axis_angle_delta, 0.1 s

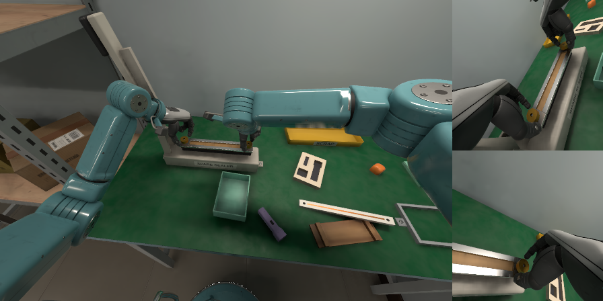R 550 -50 109, 0 0 -100, 85 -52 0, 22, tips 15 21 125, 16 72 126, 6 43 74. L 562 166 109, 0 0 -100, -85 53 0, 21, tips 15 -22 124, 15 -72 125, 6 -43 74. Base. Camera 157 4 512, 66 3 -75, 5 -100 0

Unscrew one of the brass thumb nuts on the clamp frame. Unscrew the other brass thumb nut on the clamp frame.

right position: 0.0 0.0 0.0; gripper: 2.2; thumb: 0.0 0.0 0.0; index: 0.0 0.0 0.0; middle: 0.0 0.0 0.0
left position: 0.0 0.0 0.0; gripper: 2.1; thumb: 0.0 0.0 0.0; index: 0.1 0.0 0.0; middle: 0.0 0.0 0.0
base: 0.0 0.0 0.0
